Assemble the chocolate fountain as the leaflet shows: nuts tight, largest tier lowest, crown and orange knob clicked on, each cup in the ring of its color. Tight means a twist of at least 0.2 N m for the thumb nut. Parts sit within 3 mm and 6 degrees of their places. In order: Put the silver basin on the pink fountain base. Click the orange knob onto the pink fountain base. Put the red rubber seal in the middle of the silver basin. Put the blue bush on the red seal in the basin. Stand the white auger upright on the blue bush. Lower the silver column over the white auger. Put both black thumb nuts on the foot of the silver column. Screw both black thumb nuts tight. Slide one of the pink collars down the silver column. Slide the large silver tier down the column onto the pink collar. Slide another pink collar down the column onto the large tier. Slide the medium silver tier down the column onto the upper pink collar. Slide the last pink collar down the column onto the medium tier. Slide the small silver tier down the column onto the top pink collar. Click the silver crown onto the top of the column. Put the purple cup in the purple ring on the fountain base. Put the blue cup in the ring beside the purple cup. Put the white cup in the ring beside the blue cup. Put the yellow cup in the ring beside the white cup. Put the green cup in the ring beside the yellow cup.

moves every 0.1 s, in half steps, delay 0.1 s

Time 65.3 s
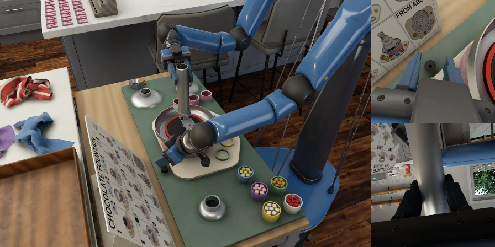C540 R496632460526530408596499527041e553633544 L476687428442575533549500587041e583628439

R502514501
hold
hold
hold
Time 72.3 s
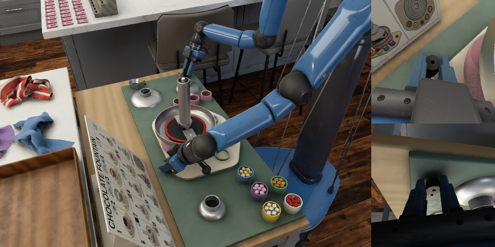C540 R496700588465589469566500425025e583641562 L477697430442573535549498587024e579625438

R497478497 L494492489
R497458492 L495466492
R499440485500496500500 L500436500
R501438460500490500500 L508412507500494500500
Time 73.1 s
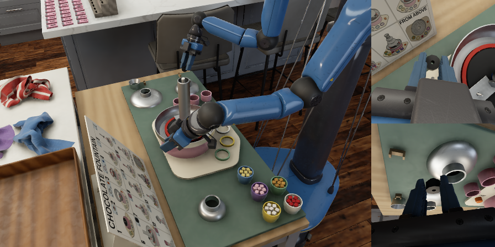C540 R495683570470589466576500435025e585642560 L481672432437574523536501593024e590633444

R495480376497472501500 L557464557501450498500
R495478374497472501500 L564496561500446500500
R496478372497470501500 L564528561500448500500
R496480372498470499500 L552536548501458503500
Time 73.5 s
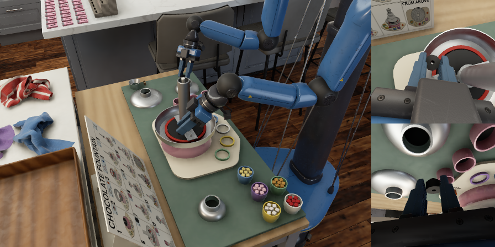C540 R493679543478589461588501452025e585642559 L493667445433574499498500600024e608640454

R494480371498470499500 L533528530501472503500
R492478370498470499500 L516516515500486500500
R492478372498470499500 L504506506
R492478372498470499500
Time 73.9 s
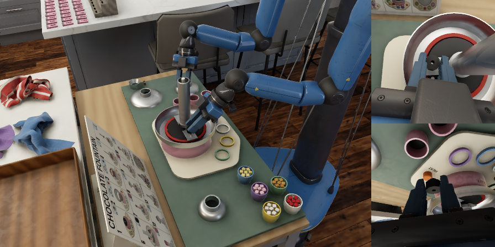C540 R492674515488589456596500473025e577641556 L500672450434574486480500598024e618641458

R494478371497470501500
R496486378497472501500
R496498389500476500500
R496508417500482500500
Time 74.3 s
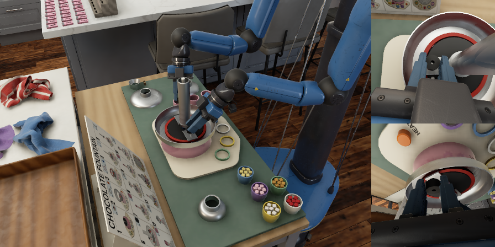C540 R491671485498589455600500497025e562637545 L500672451434574487480500598024e618641458

R496516449498488499500
R498514478
R498504493
R500500500499500502500
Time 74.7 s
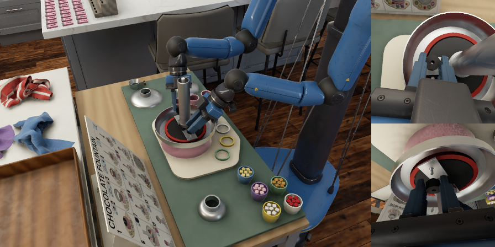C540 R491674478501589454600500502025e559635542 L500672451434574487481500598024e617641458

hold
hold
hold
L500502500
R498500499 L500502500
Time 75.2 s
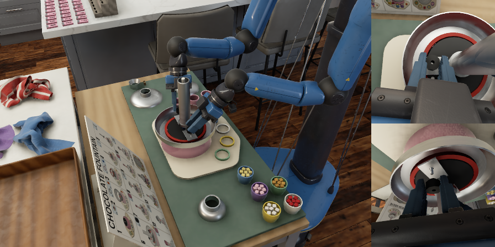C540 R491674478501589454600500502025e559636542 L500672451434574487481500598024e618641458

hold
hold
R502502501
R502504501 L501500498499500502500
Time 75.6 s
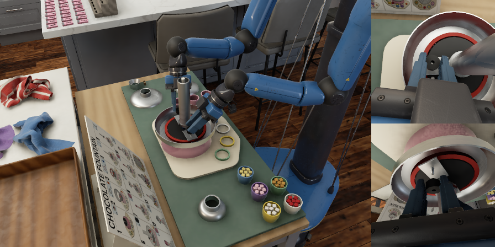C540 R491674478501589454600500502025e559635542 L500673450434574487481500598024e618641458

R500510500 L502500501499500504500
R499516502 L502500501498500506500
R499518502 L502500501498500506500
R500518500 L502500501496500505500
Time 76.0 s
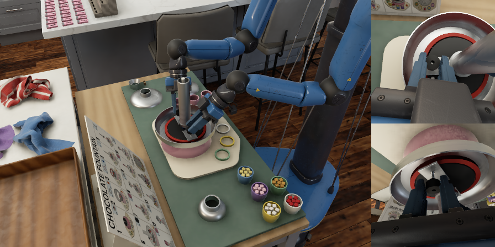C540 R491676478501589454600500502025e559636543 L500673450432572486481501598024e619641458

R502520501 L502502501
R502522501 L500508500499500502500
L496512499
R501522503 L496516499
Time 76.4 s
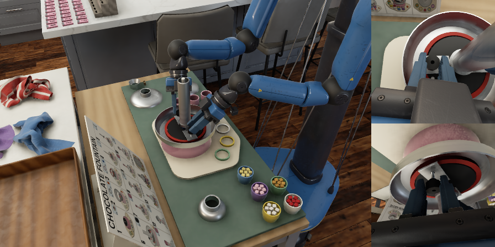C540 R491677477500588452600501502025e560636543 L501674451430570485480502598024e621641458

L498516499
L498510499
R500520504505500498500
hold
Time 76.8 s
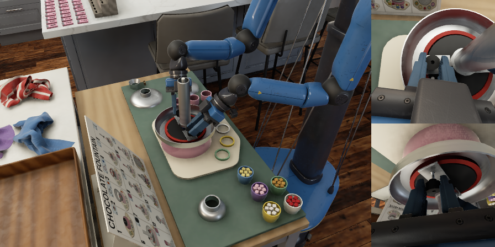C540 R491677477500588452600501502025e560636543 L500676451430570485481502598024e621641458

hold
R500518504
R500516504
R499514504
R499512504
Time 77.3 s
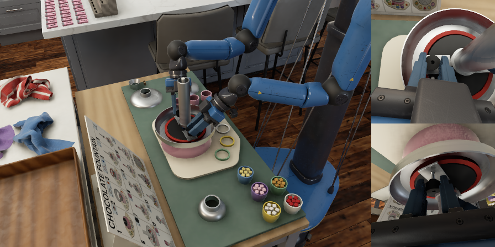C540 R490677477501588453600500502025e559635543 L500676451430570485481502598024e621642458

R497510503
R495508502
R495506502
R495504502
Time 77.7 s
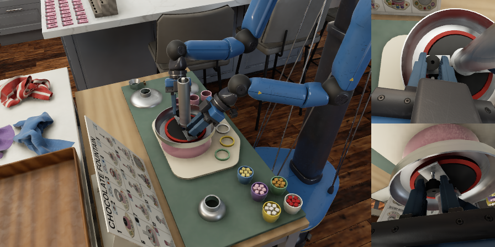C540 R490677477502588453600500503025e559635542 L500676451430570485481502598024e621642458

R497504503
R499504502
R499504504
hold
hold
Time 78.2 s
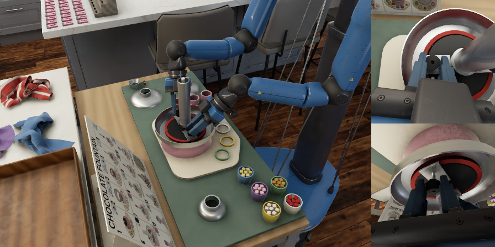C540 R490677477501589454600500502025e559635542 L500676451430570485481502598024e621642458

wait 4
R500504500
hold
R501504498
R503504499
R504504500
R506504500
